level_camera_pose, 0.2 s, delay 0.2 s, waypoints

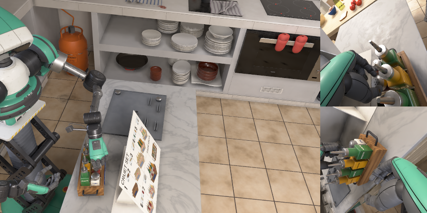R -363 1092 783, 30 7 95, 63 73 -26, 30, tips 15 24 125, 21 70 125, 4 69 125, -12 70 122, -28 72 109. L -195 1111 844, 0 100 2, -30 -2 95, 11, tips 16 -29 124, 15 -66 126, 6 -43 74, -10 -40 66, -22 -39 60. Base. Camera 1232, 6 66 75, 100 -9 0
R409773446530507595563573474030t500500500i500500500m500500500r500500500l500500500 L451778461500600502470498595011t500500500i500500500m500500500r500500500l500500500 B500500500

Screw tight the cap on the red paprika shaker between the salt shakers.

R410773446530508595562574474030l500499500 L452777461500600501536499593015t498504501i500499500r500500499
